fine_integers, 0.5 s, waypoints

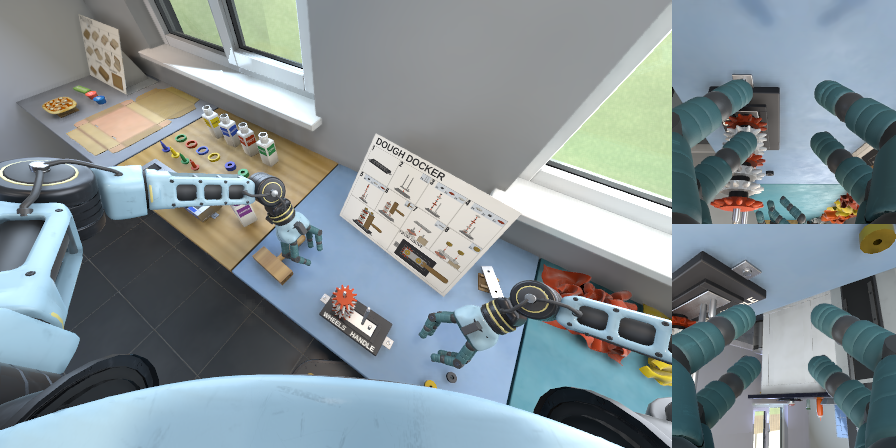R 216 -213 112, -25 61 -75, -92 -38 0, 31, tips 18 -24 132, 19 23 131, -19 24 131, -19 -23 131. L 423 99 121, -21 -37 -91, 86 -50 1, 35, tips 18 25 132, 19 -26 131, -19 -26 131, -19 26 131. Base. Camera 124 4 704, 56 4 -83, 6 -100 0
21569,-21297,11197,-21825,14572,8147,3141,1839,-2419,13158,1857,2342,13119,-1857,2381,13115,-1857,-2344,13110,42252,9926,12093,24902,14270,-5454,3528,1834,2535,13162,1857,-2613,13133,-1857,-2575,13140,-1857,2576,13140,0,0,0

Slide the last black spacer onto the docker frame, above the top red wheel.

15889,-29674,5397,-19494,16623,7578,3205,1840,-2375,13109,1857,2437,13112,-1857,2421,13062,-1857,-2427,13103,42261,9910,12078,24834,14441,-5506,3572,1835,2529,13165,1857,-2666,13142,-1857,-2528,13105,-1857,2531,13104,2,9,-2
